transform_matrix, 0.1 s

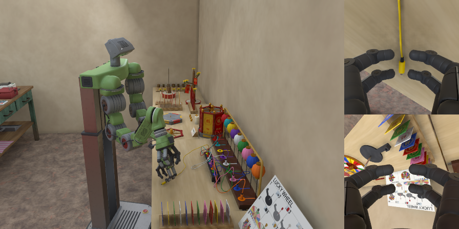R 491 -545 302, 40 -34 -85, 33 92 -21, 22, tips 18 -19 131, 18 19 130, -18 19 131, -18 -19 131. L 391 -219 26, 0 1 -100, 83 -55 -1, 21, tips 18 18 131, 18 -19 131, -18 -18 131, -18 18 131. Base. Camera 738 -1773 1019, -18 92 -34, 98 19 0
right matrix: -0.856 0.334 0.396 0.491 0.203 0.919 -0.338 -0.545 -0.476 -0.209 -0.854 0.302; gripper: 0.022; thumb: 0.018 -0.019 0.131; index: 0.018 0.019 0.130; middle: -0.018 0.019 0.131; ring: -0.018 -0.019 0.131
left matrix: 0.554 0.833 -0.004 0.391 0.833 -0.554 0.006 -0.219 0.003 -0.007 -1.000 0.026; gripper: 0.021; thumb: 0.018 0.018 0.131; index: 0.018 -0.019 0.131; middle: -0.018 -0.018 0.131; ring: -0.018 0.018 0.131
base: 0.000 0.000 0.000

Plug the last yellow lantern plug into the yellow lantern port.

right matrix: -0.855 0.334 0.396 0.492 0.202 0.919 -0.338 -0.545 -0.477 -0.209 -0.854 0.301; gripper: 0.021; ring: -0.018 -0.019 0.130
left matrix: 0.547 0.837 0.000 0.391 0.837 -0.547 -0.003 -0.219 -0.003 0.001 -1.000 0.008; thumb: 0.018 0.019 0.131; ring: -0.018 0.019 0.131
